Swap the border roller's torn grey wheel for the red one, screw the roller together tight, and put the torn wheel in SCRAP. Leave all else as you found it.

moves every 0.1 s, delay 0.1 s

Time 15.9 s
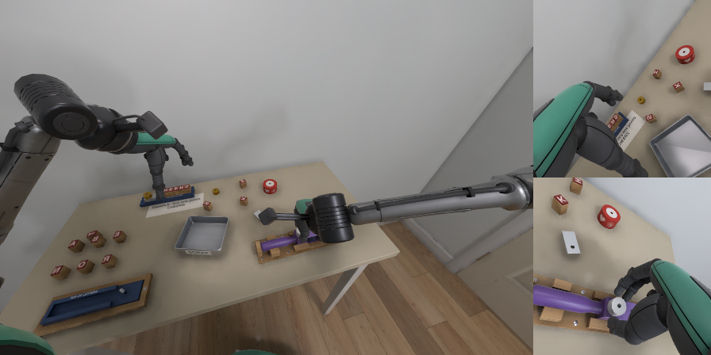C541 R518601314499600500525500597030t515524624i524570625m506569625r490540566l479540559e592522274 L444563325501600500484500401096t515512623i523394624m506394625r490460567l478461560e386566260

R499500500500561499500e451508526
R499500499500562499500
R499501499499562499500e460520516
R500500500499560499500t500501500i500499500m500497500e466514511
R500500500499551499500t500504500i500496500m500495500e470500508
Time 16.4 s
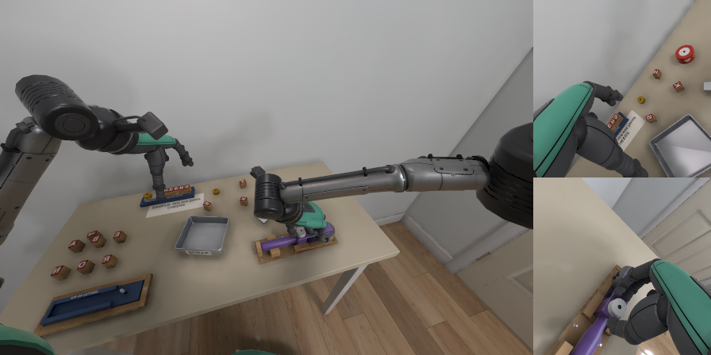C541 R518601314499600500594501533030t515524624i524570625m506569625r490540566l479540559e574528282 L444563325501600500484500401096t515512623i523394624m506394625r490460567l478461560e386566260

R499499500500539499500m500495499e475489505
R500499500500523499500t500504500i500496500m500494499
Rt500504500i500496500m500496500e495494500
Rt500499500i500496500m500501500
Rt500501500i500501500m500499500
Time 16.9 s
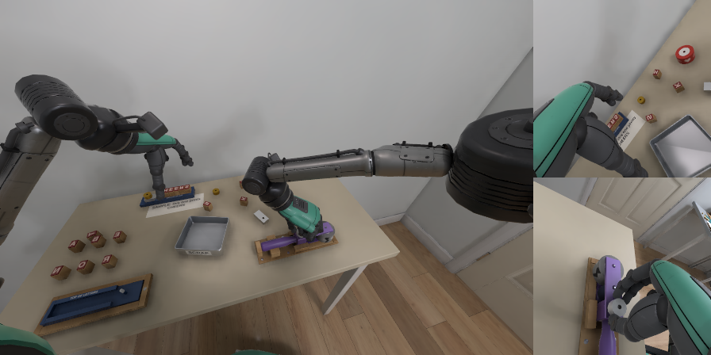C541 R518602314500600500599500485021t515528624i524564625m506564626r490540566l479540559e565527285 L444563325501600500484500401096t515512623i523394624m506394625r490460567l478461560e386566260

R499500500500498501500t501506498i500500499m500497498r500500499
R499500500500486501500t501510498i499498499m500495498r500500497l500500497
R500500500500471500500t500505499i500499500m500497499
R500500499500456500500t500505499i499498500m500496499r500500497e515482495
R500500499500447500500t499506499i500497500m500495499r500500497l501501498
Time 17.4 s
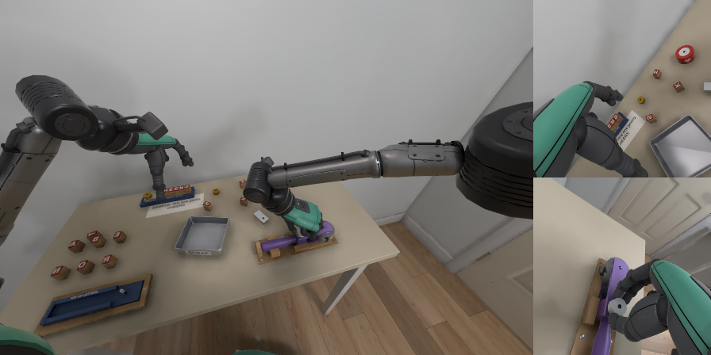C541 R518602314500600500597500522020t516529624i524564625m506564625r490540563l479540556e568522284 L444563325501600500484500401096t515512623i523394624m506394625r490460567l478461560e386566260

R500500499500442500500t499508498i499496499m500495498r500500497l501501498e528479489
R500500499500441500500t499509498m500495498r500500497l500501498
R501500499500441501500t499510497i499496499m500494498r500500497l500500498e537482481
R501500499499441501500t499511497l500500498
R500500498499441500500r500501497l500501498e541488474
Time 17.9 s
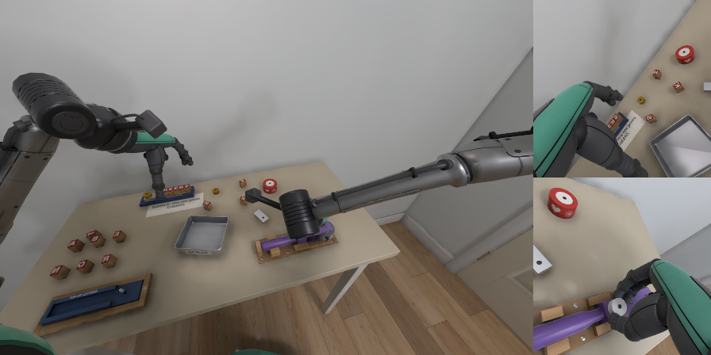C541 R518601314500600500539500592019t516530624i523564625m506563625r490540559l479541553e581513278 L444562325501600500484500401096t515512623i523394624m506394625r490460567l478461560e386565260

R500500498500442501500i500495498l500501498
R500500498500445501500t499510497e540506473
R501501499500449501500m500493497r499501499e534512477
R501501500499455501500e521508485
R501500500499461501500
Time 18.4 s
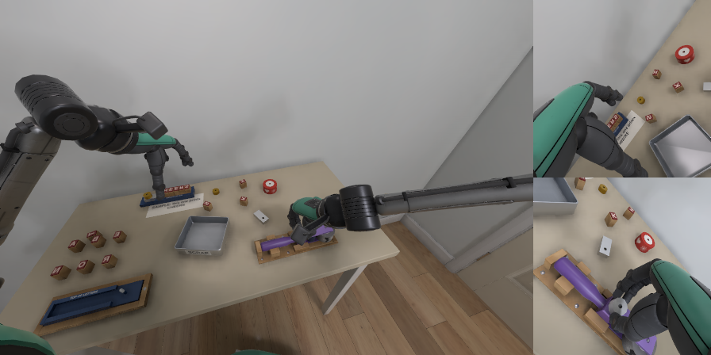C541 R518601313501600500445501584018t515530624i524563624m506564625r490541557l478542551e600513265 L444563325501600500484500401096t515512623i523394624m506394625r490460567l478461560e386566260

R501500501500468501500i499496499r500502499e498490498
R501500502501473501500e503504498
R500500501500473501500t501508498i499497500m500494498e512530498
R501500501500470500500t500506499i499498500m500495499
R501501500500464500500t500507498e507542502
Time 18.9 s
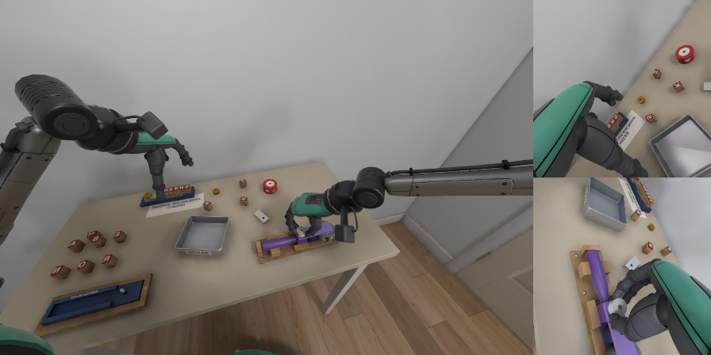C541 R518601314500600500409500542019t515530624i524563625m506564625r490543556l478542551e604516263 L444563325501600500484500401096t515512623i523394624m506394625r490460567l478461560e386566260

R500501500500455500500
R500501500499447500500t499509498i500497499
R500501500499442500500t499510498i500496499m499494498
R500501500500441500500t499511497e462516529
R500501500500440500500
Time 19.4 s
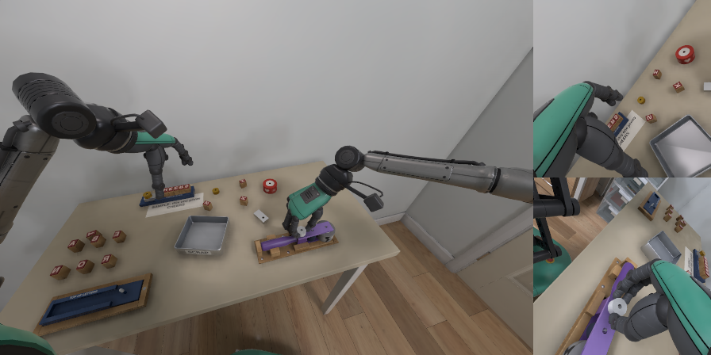C541 R519601314500600500409500458019t515530624i524563625m506563625r490543556l478542551e599533269 L444562325501600500484500401096t515512623i523394624m506394625r490460567l478461560e386566260

R499501500500440499500e451503528
R499501500500440499500e449496525
R499500500500440499500e451491520
R499500500500440499500
R500500500501443498500t499507498i500497499m500496498e464493510
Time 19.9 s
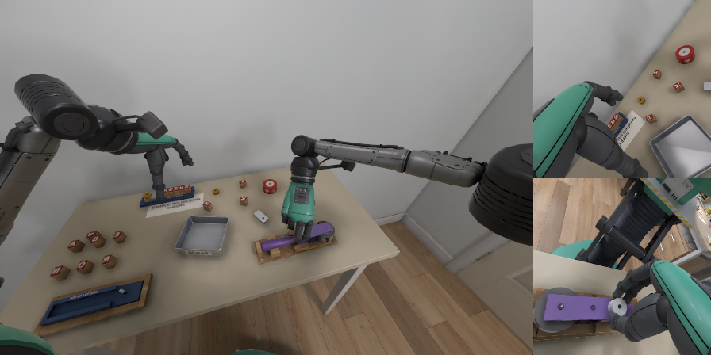C541 R518601314498600500503500400018t515530624i524563625m505563625r490543556l478542551e572534283 L444563325501600500484500401096t515512623i523394624m506394625r490460567l478461560e386566260

R500500500501453498500t500502500i500499500m500499500
R500500500501466498500t500499500i500501500m500501500
R500500500501482499500t500499500i500502500m500502500
R500500500501493499500t499499500i500502500m500503500
Rt499498500i500503500m500503500
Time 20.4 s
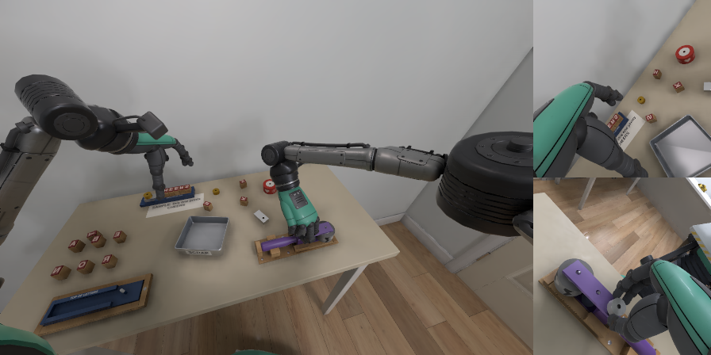C541 R518601314499600500551500414022t516527624i524565625m505564625r490543556l478542551e565533285 L444563325501600500484500401096t515512623i523394624m506394625r490460567l478461560e386566260

Rt499497500i500504500m500504500
hold
Rm500503500r500498504l500498502
R500500501500504500500i500501500r500499503l501497503
R501499501500517500500m501501500r500498507l501498505e505500499
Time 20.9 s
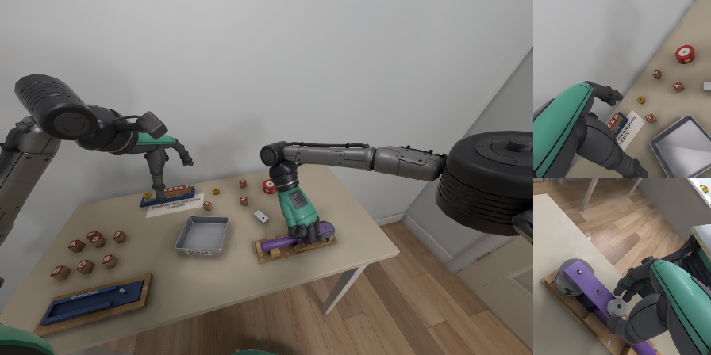C541 R518601314500600500551500414030t515524624i524569625m506569625r490542558l478540552e565533285 L444563325501600500484500401096t515512623i523394624m506394625r490460567l478461560e386566260

R501499500500533500500r500500504
R501499500500548500500r500500504e523504495
R501501499500556500500r500500502l500500502
R501500500500560500500r500500502e542503486
R501500499500561500500l500500502
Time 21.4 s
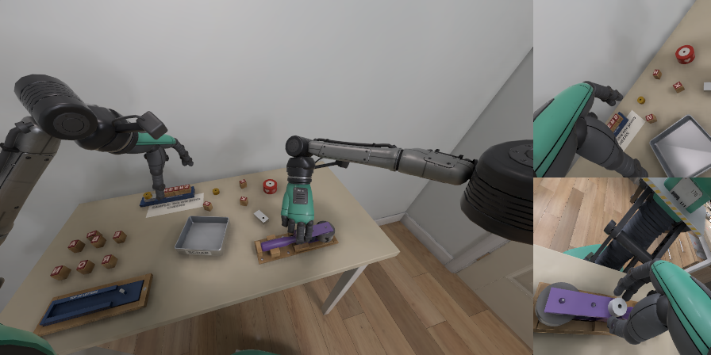C541 R519602314501600500481500402030t515524624i524569625m506570625r490541564l479539557e574534283 L444563325501600500484500401096t515512623i523394624m506394625r490460567l478461560e386566260

R501499499501561501500r500499501e552497475
R501500499501561501500r500499501l500500502
R500499499500561501500r500499501e545490469
R500499499500560501500
R500498499501556501500e528477474
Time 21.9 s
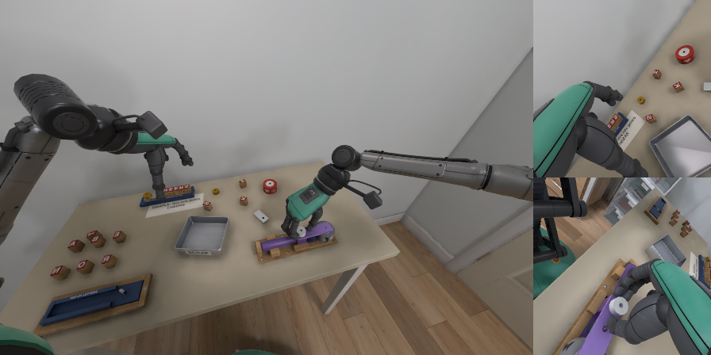C541 R519602314501600499402501482030t515524624i524569625m506570625r490540566l478539560e601531267 L444563325501600500484500401096t515512623i523394624m506394625r490460567l478461560e386566260

R499499499501551501500e517467481
R499498500501541501500
R499498499501533501500e496463496
R499499499500528500500e492469500
R499500498499527500500e498490499 Le500500500
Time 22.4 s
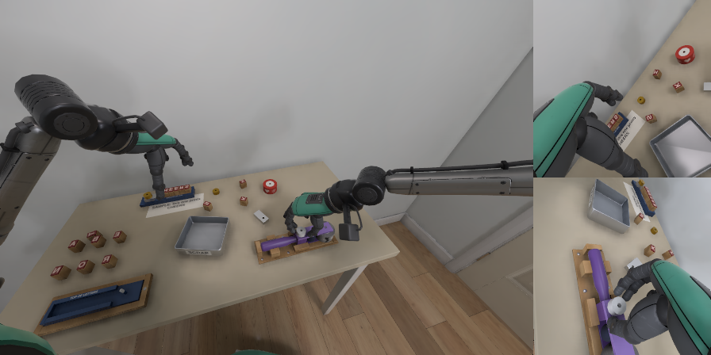C541 R519601313500600500411500546030t515524624i524569625m507570625r490540566l478539560e604517262 L444563325501600500484500401096t515512623i523394624m506394625r490460567l478461560e386566260

R499500498499528500500e507516497
R500501499500531500500e509528498
R500500501500540499500e504533503
R500499501500550499500
R499499501501557499500
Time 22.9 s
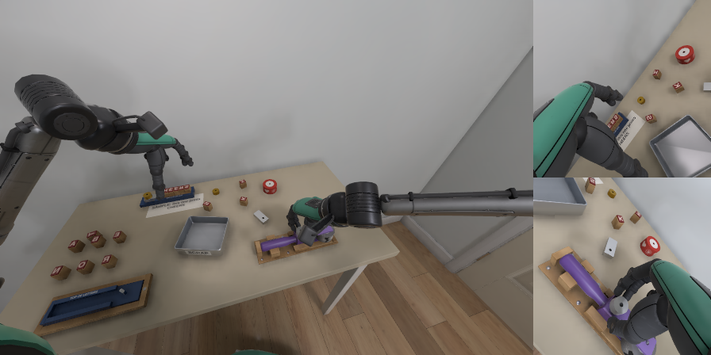C541 R518602313500600499462501593030t515524624i524569625m507570625r490540566l478539560e605526263 L444563325501600500484500401096t515512623i523394624m506394625r490460567l478461560e386566260

R499499502501560499500e464514532
R498500501501561499500e455511535
R499500501500562499500e450508533
R499500500500561499500e450510528
R500500500499561498500e450499523
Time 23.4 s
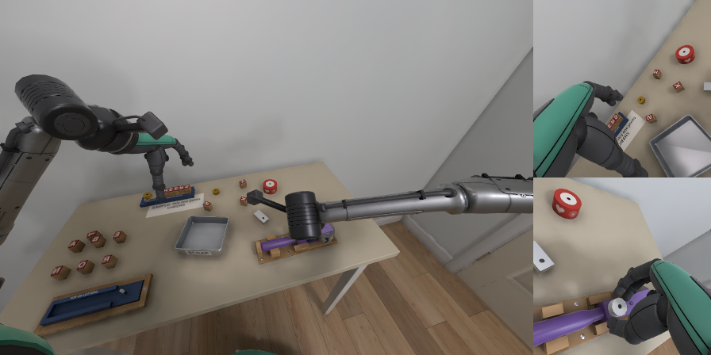C541 R518601314498600500564501577030t515524624i524569625m507570625r490540566l478539560e585532278 L444563325501600500484500401096t515512623i523394624m506394625r490460567l478461560e386566260

R500500500499561498500e452489518
R500498501500560499500t500502500i500499500m500498500e458491513
R500499500500551499500t500505500i500496500m500495500e469493508
R500499500499540500500e477492505
R500499500500523500500t500505500i500496500m500495500
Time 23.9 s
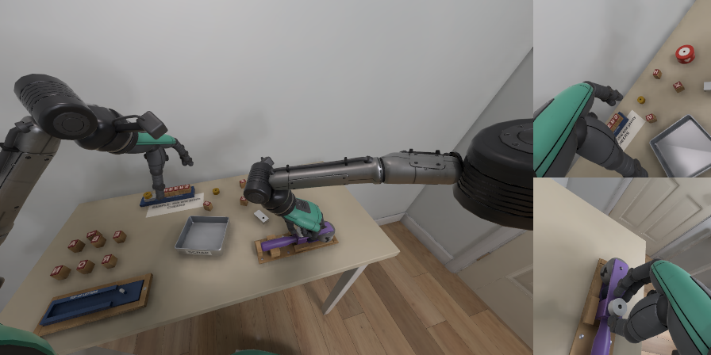C541 R518601314500600500600500494023t515528624i524566625m506566625r490540566l478539560e566528284 L444563325501600500484500401096t515512623i523394624m506394625r490460567l478461560e386566260

R500500500500509500500t500502500i500496500m500495500
Rt500499500i500496500m500499500
Rt500504499i499500500m500498499l501500499
R500500500500498500500t501510497i499499499m500496498r500500498l501500498
R500500500500486500500t501512497i499498499m499495498r500500497l501500497
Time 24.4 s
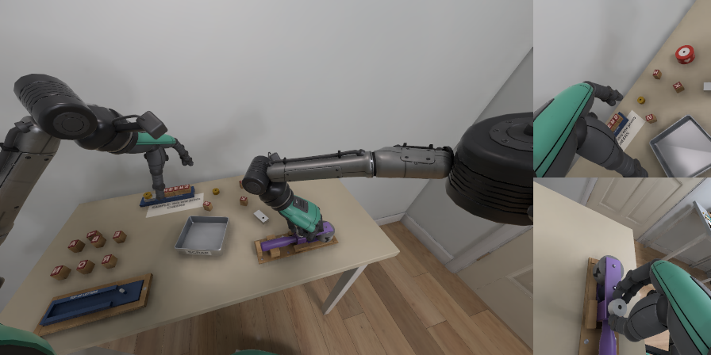C541 R518601314500600500599500486021t515528624i524563625m507565626r490540566l479539560e565528285 L444563325501600500484500401096t515512623i523394624m506394625r490460567l478461560e386566260

R500500500500471500500t501509498r500500497
R500499499500456500500t500508498i500497499r500500497l501500497e514481495
R500499499500447500500i500496499r500500497
R500499499499442500500t499508498r500500497l501500498e528478489
R500500499499441500500t499510498m500494498r500500497l500500498
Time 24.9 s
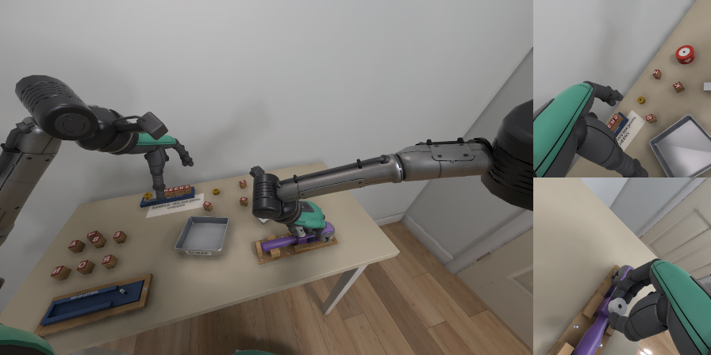C541 R518602314500600500586500551019t516530624i524564625m506564625r490540561l479539555e571522283 L444563325501600500484500401096t515512623i523394624m506394625r490460567l478461560e386566260

R501500499500441501500t499511497i499495499l500500498e540481480
R501500498500441501500t499512497r500501497l500501498
R501500498500441501500e542486473
R501500499500442501500l500501499
R501500499499444501500m500493497r499501499l500501499e537500472
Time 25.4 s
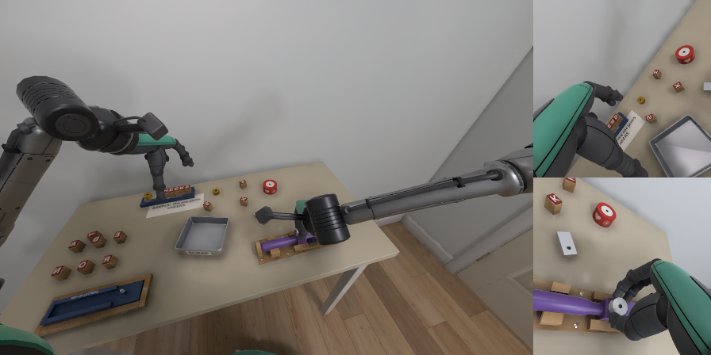C541 R518601314500600500498500600018t516531624i524564625m506564625r491541557l479540552e590513273 L444563325501600500484500401096t515512623i523394624m506394625r490460567l478461560e386566260

R501500499499448501500
R501500499500455501500e515496485
R500500500500462501500t499511497r500502499l500501499e502490494
R500500501500469501500
R500499502500474501500e500499500
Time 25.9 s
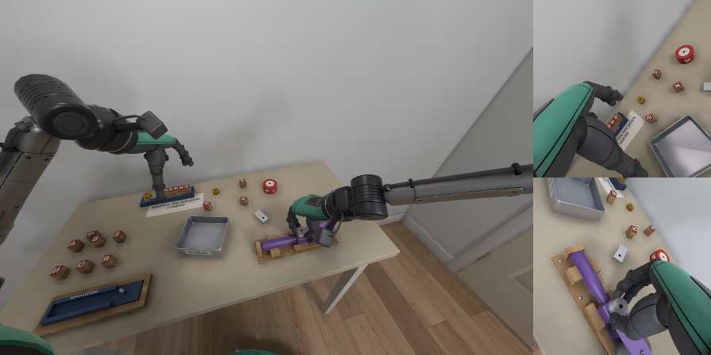C541 R518601313501600500425501566018t515531624i524563625m506564625r490542556l478541551e601510263 L444563325501600500484500401096t515512623i523394624m506394625r490460567l478461560e386566260

R500500502501476501500t499509497i499496499m501494498e513525498
R501500501500473500500t499507498i499497499m501495498e519544497
R502501500500468500500
R501501500500459500500t500509497i500497499e502545506
R500501500500451500500t500511497i500496499m500494498
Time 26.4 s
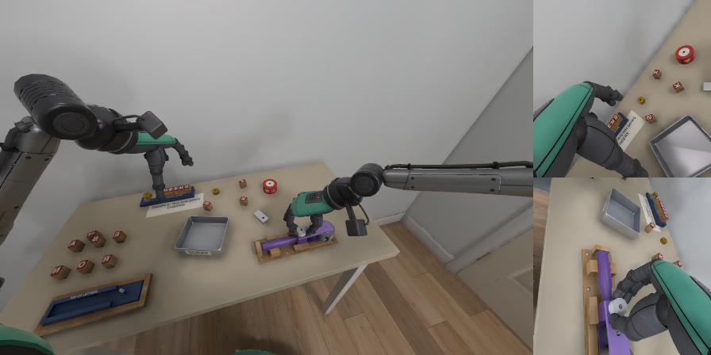C541 R519601314501600500402501522019t514530624i523563625m507564625r490543556l478542551e605521263 L444563325501600500484500401096t515512623i523394624m506394625r490460567l478461560e386566260

R500501500500445500500t500512497m500493498
R500501500500441500500e465518529
R499500500500440500500i499496499
R499500500500440500500e452505530
R499500500500440499500
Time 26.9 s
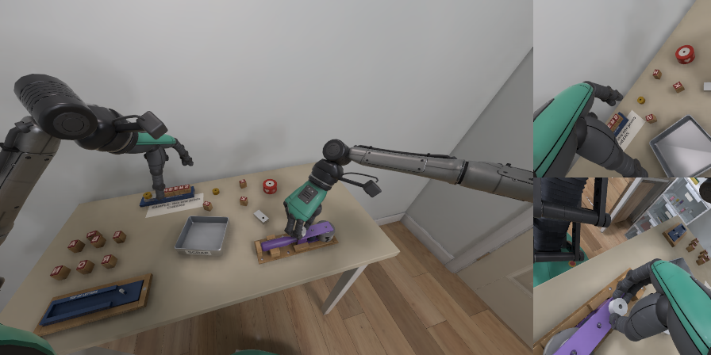C541 R519601314499600500429500430018t514530624i524563625m507564625r490543556l478542551e593535274 L444563325501600500484500401096t515512623i523394624m506394625r490460567l478461560e386566260

R499500500500440499500e449493522
R499500500500441499500
R499500500501441499500t500510497m499495498e460490512
R499500500501449498500t500504499i500498499m500498499
R500500500501459498500t499500500i500501500m500501500
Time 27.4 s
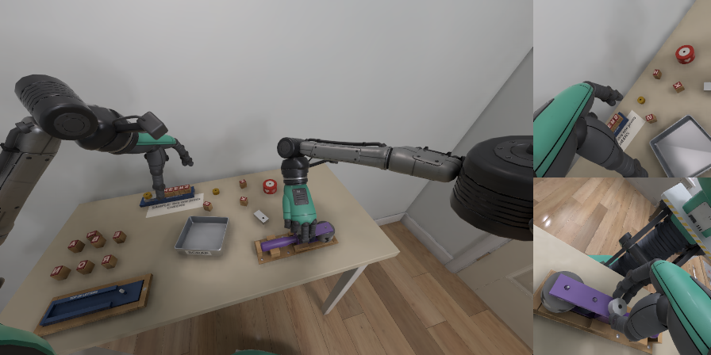C541 R518601314498600499524500403019t515530624i524563625m506564625r490543556l478542551e570533284 L444563325501600500484500401096t515512623i523394624m506394625r490460567l478461560e386566260

R500500500501475499500t499499500i500501500
Rt499499500i500502500m500502500
Rt499498500i500502500m500503500
Rt499496500i500504500m500505500
hold
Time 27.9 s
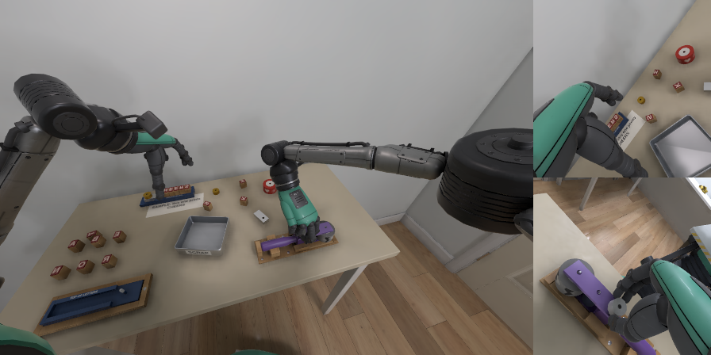C541 R518601314499600500551500414025t515527625i524566625m507567625r490543556l478542551e565532285 L444563325501600500484500401096t515512623i523394624m506394625r490460567l478461560e386566260

Rr500498502l500499502
Ri500501500r500499504l500499503
R500499500500512500500i500501500r500497505l501497504e503499499
R500499500500529500500r500499506l501499505
R501499500500544500500r500500504
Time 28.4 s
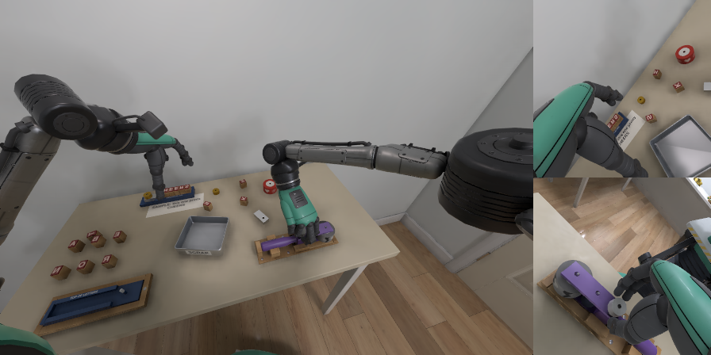C541 R518601314500600500541500409031t515524625i524569625m507570625r490540560l478539555e565532285 L444563325501600500484500401096t515512623i523394624m506394625r490460567l478461560e386566260

R501500500500554500500r500500504l500500503e531505492
R502500500500559500500
R501500500500561500500r500500502l500500502e546500483
R501500499500561500500r500500501
R501499499500561500500e549494473
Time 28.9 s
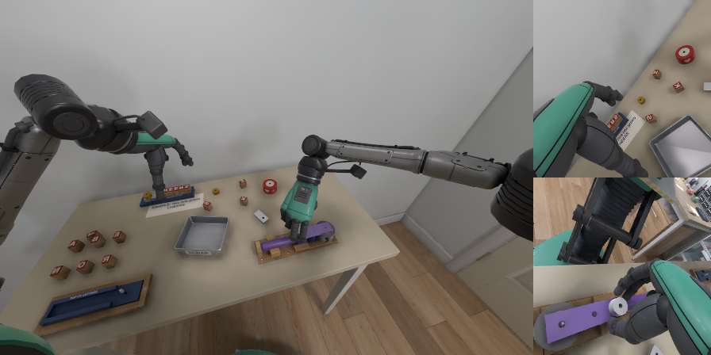C541 R519601314501600500438501422031t515523625i524569625m507570625r490540566l478539559e586534277 L444563325501600500484500401096t515512623i523394624m506394625r490460567l478461560e386566260

R500499499501561501500
R500499499501561501500e542485468
R500500499501556501500
R500499499501550501500e519473480
R499499499501543501500
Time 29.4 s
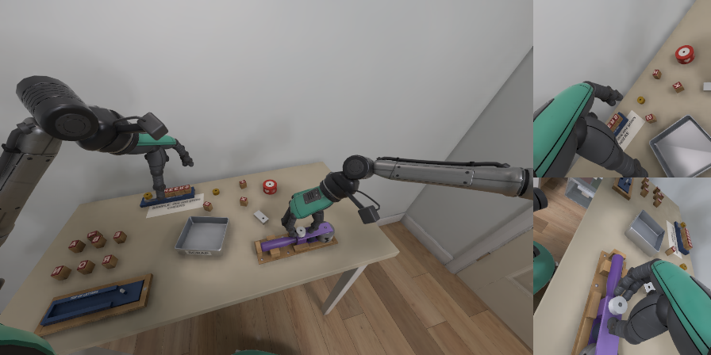C541 R519602314501600500401501512031t515523625i524569625m507570625r490540566l478540559e604526264 L444563325501600500484500401096t515512623i523394624m506394625r490460567l478461560e386566260

R499498499501535501500
R499498499500529500500
R499499498499527500500e496482500
R499500498499528500500e504504498 Le501500501
R499501499500529500500e508522498
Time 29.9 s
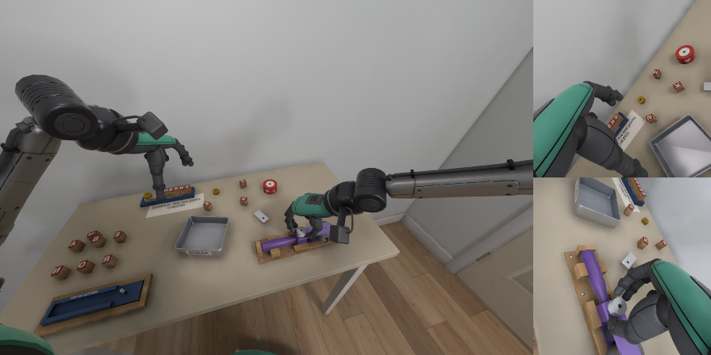C541 R519601313501600499419501558031t515523625i524569625m507570625r490540566l478540559e603514262 L444563325501600500484500401096t515512623i523394624m506394625r490460567l478461560e386566260

R500500500500534500500e508528499
R500500500500543499500
R500499502501552499500
R498500501501557499500e472514528
R499500501501560499500
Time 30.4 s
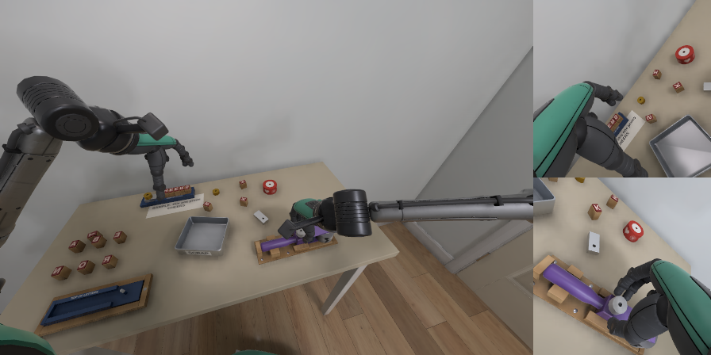C541 R519602314500600499480501598031t515523625i524569625m507570625r490540566l478540559e604525265 L444563325501600500484500401096t515512623i523394624m506394625r490460567l478461560e386566260

R499500501500561499500e453510534
R500500501500562499500e450508531
R500500501500562498500e450509526
R499500500499561498500e451498521
R499500500499561499500e456496515
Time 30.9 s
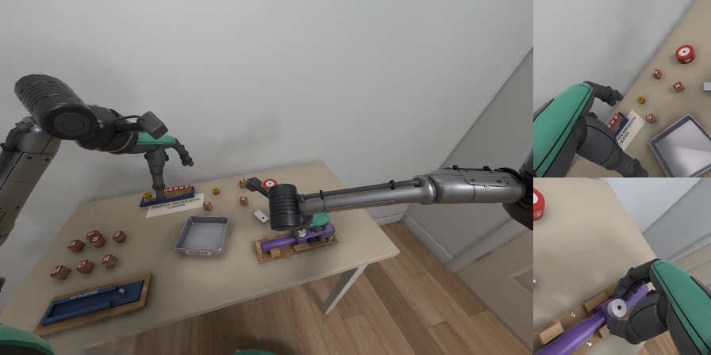C541 R518601314499600500578501563031t515523625i524569625m507570625r490540566l478540559e582531280 L444563325501600500484500401096t515512623i523394624m506394625r490460567l478461560e386566260

R500499500500557499500t500505500i500497500m500495500e464494510
R500499500500547499500t500506500i500496500e473493506
R500499500500533499500t500506500m500495500e481493504
R500499500500517500500t500505500i500496500m500495500
Rt501500500i500496501m500498500
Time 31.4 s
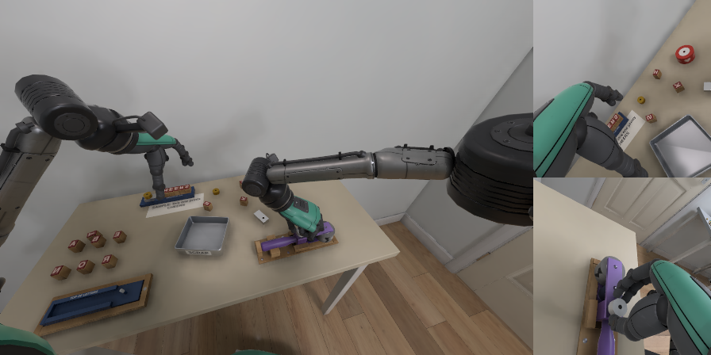C541 R518601314500600500599500487022t514528625i524565625m507565626r490540566l478540559e566528284 L444563325501600500484500401096t515512623i523394624m506394625r490460567l478461560e386566260

Ri500496500m500500499
Rt501507498i499500499m500497498
R500500500500494500500t501513497i499499499m499495498r500500497l501500498
R500500500500480500500e505489498
R500499500500465500500t500510498i500497499r500500497l501500497
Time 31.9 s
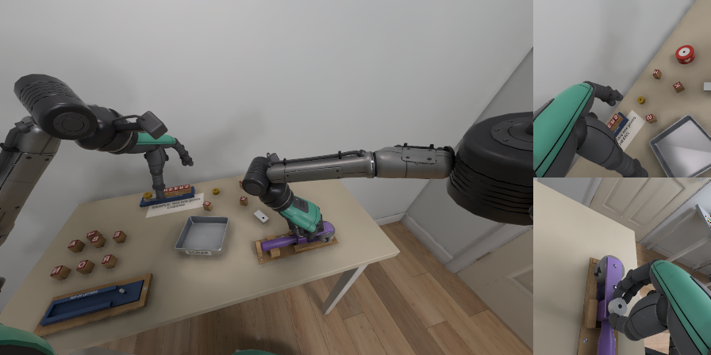C541 R518601314500600500600500492019t515530624i523564625m506564625r490540564l479540558e565527284 L444563325501600500484500401096t515512623i523394624m506394625r490460567l478461560e386566260

R500499500500452500500r500500497
R500500499499445500500i499495498m500494498r500500497l500500498e526480491
R500500499499442500500t499510497r500500497l500500498
R500500499500441501500t499512496i499495499m500493498r500500497l500500498e536479483
R501499499500441501500l500501498
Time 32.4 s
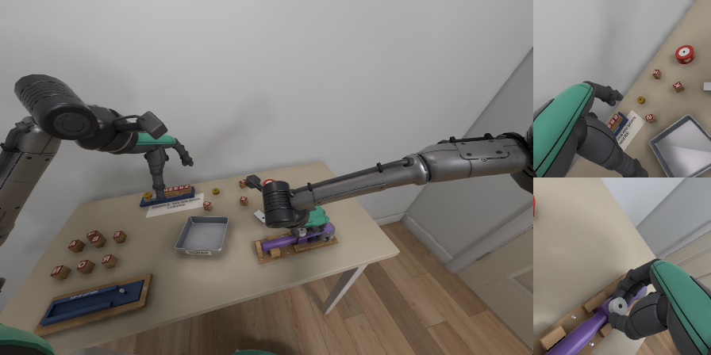C541 R518601314500600500568500573018t515531625i523564625m506564625r490540560l479540555e575518281 L444563325501600500484500401096t515512623i523394624m506394625r490460567l478461560e386566260

R501499498500441501500r500501498l500501498e543485474
R500500499500441500500r500501498l500501498
R500500499500442501500l500501498
R501500499500445501500e535501473
R501500499499451501500r499501499l500501499e520497481
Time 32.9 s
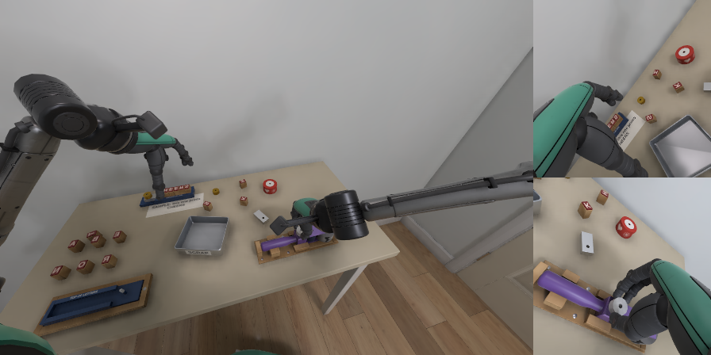C541 R518601313501600500470500595018t515531624i523564625m506564625r491541557l478541552e596512268 L444563325501600500484500401096t515512623i523394624m506394625r490460567l478461560e386566260

R501500500499458501500e509493489
R501500501500465501500
R501499502500471501500r500502499e495489500
R500499502500476500500e505511500
R500500501500476500500e516536498
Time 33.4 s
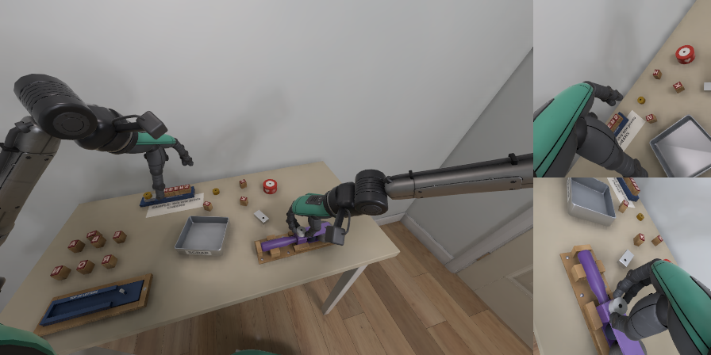C541 R519601313501600499417501556018t514531624i524564625m506564626r490543556l478542551e600508263 L444563325501600500484500401096t515512623i523394624m506394625r490460567l478461560e386566260

R501501500500471500500t499508498i500497499m501494498
R501501500500464500500
R500501500500455500500e497543509
R500501500500448500500t499510497i499497499
R500501500500443501500t499512497i499496499m499493498e472525525
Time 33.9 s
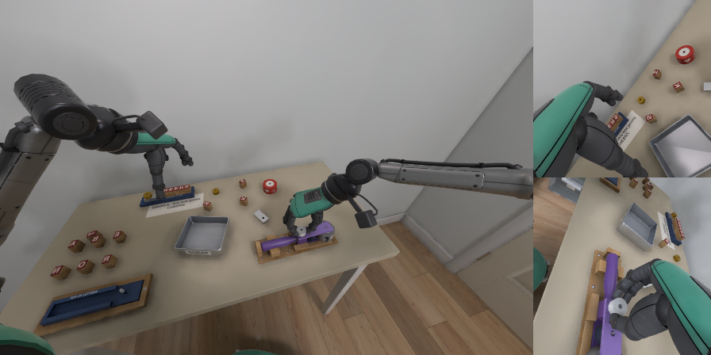C541 R519601314501600500401501487019t514530624i524563625m507564625r490543556l478542551e602531266 L444563325501600500484500401096t515512623i523394624m506394625r490460567l478461560e386566260

R500501500500441500500t499513496m499493497
R499501500500440500500e455508530
R499501500500440499500
R499500500500441499500e450497525
R499500500500441499500e451492520
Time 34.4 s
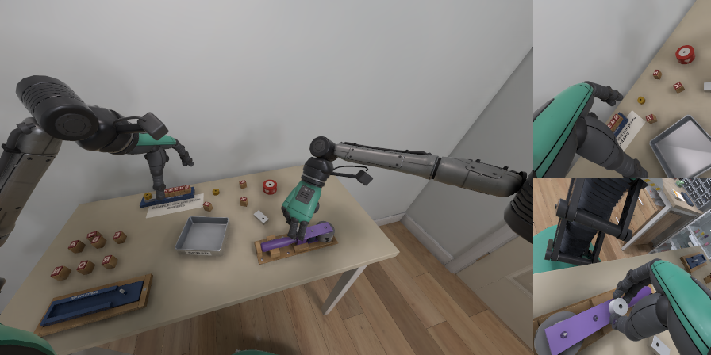C541 R519601314499600500452500412018t514530624i524563625m506564625r490543556l478542551e586536278 L444563325501600500484500401096t515512623i523394624m506394625r490460567l478461560e386566260

R499500500501440499500
R499500500501443499500t500509498i500498500m500496499e464492510
R499500500501453498500t500502500i500499500m500499500
R500500500501466498500t500499500i500501500m500501500
R500500500501482499500t499499500i500501500m500502500
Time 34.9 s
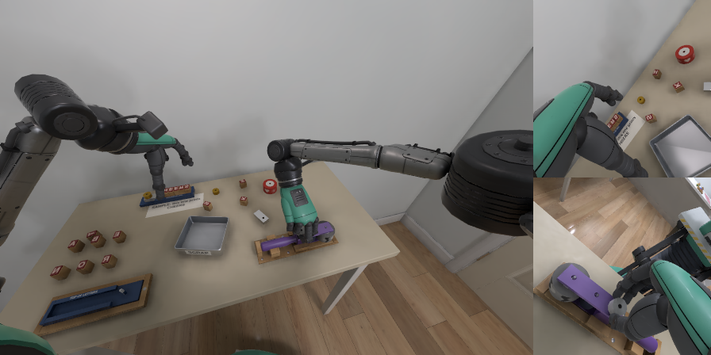C541 R518601314499600499542500409020t515529625i524564625m506564625r490543556l478542551e567532284 L444563325501600500484500401096t515512623i523394624m506394625r490460567l478461560e386566260

R500500500501493499500t499498500i500502500m500502500
Rt499498500i500503500m500503500
Rt499496500i500504500m500504500
Ri500502500m500503500
Ri500501500r500499502l500499501
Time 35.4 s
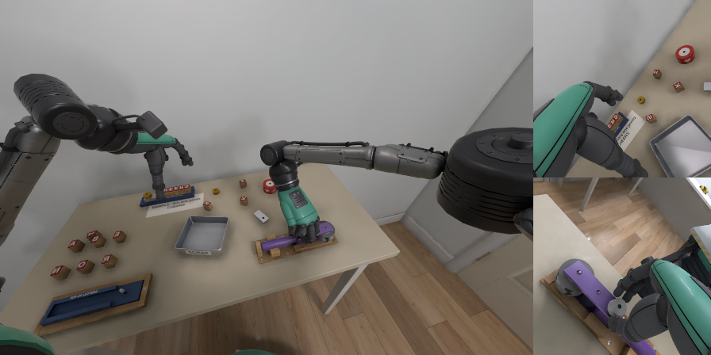C541 R518601314500600500552500414028t514525625i524568625m506568625r490543556l478542551e565532285 L444563325501600500484500401096t515512623i523394624m506394625r490460567l478461560e386566260

R501499501500505500500t501499500i500501500r500498506l501498505
R501499500500519500500r500499504l500499503e506501499
R501499500500535500500r500497504l501498505
R501500500500549500500i500501500r500498504l501499504e525505494
R501500500500557500500m500501500
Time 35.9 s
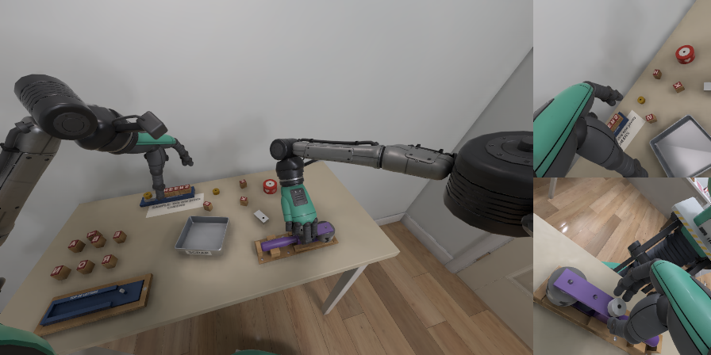C541 R519601314500600500520500402030t515524625i524569625m506569625r490540561l478539556e568532284 L444563325501600500484500401096t515512623i523394624m506394625r490460567l478461560e386566260

R501500500501560500500e543502486
R501500499501561500500r500500502l500500502
R501500499500561501500e550497475
R500499499500561501500l500500501
R500499499501561501500r500501501e545488469
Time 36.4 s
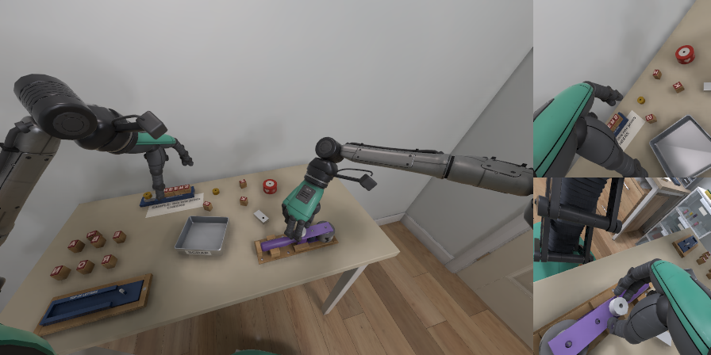C541 R519601314501600500423501436031t515524625i524570625m506570625r490539565l479539560e589534276 L444563325501600500484500401096t515512623i523394624m506394625r490460567l478461560e386566260

R500499499501559501500
R500499499501553501500e527478475
R499498499501547501500
R499498499501540501500
R499499499500533501500e496465496
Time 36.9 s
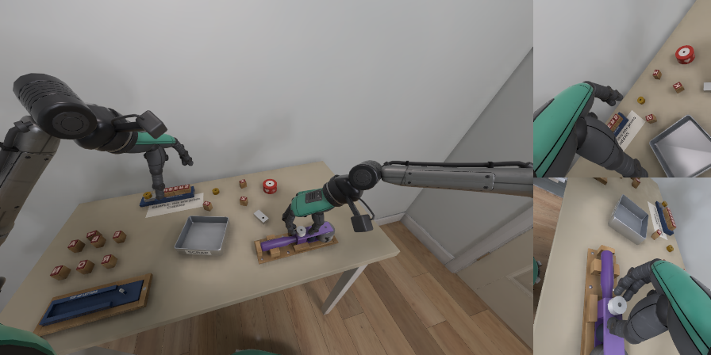C541 R519601314501600500403501525031t515524625i524570625m506570625r490540566l479539560e605524263 L444563325501600500484500401096t515512623i523394624m506394625r490460567l478461560e386566260

R500499499500529500500e493470499
R499500498499528500500e498490499 Le501500500
R499500498499528500500e507515497
R500500500500530500500e509526498 Le499498499
R500501501500539499500
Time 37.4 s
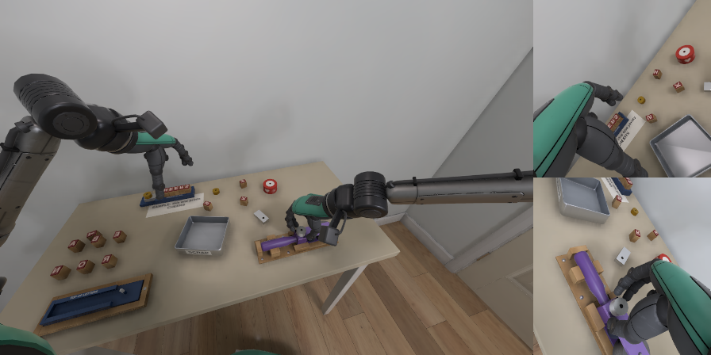C541 R519601313501600499429501570031t515524625i524570625m506570625r490540566l479539560e605516262 L444563325501600500484500401096t515512623i523394624m506394625r490460567l478461560e386566260

R499499502501548499500
R498500501501555499500
R499499501501559499500e468514530
R499500501500561499500
R500500501500561499500e450508533
